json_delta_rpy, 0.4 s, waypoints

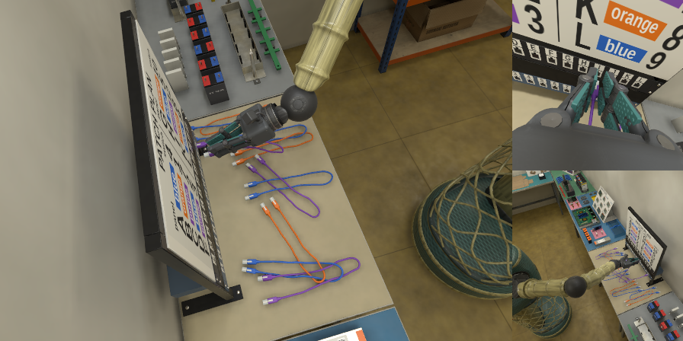R 951 -444 1043, 93 -17 -33, -18 -98 0, 12. Base. Camera 981 39 1757, -11 -46 -88, -89 43 -12

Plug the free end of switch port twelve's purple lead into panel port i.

{"arm": {"position": {"x": 12.3, "y": -1.2, "z": -2.7}, "rotation": {"roll": -0.1, "pitch": 0.1, "yaw": -0.3}, "grip": 0.00}}
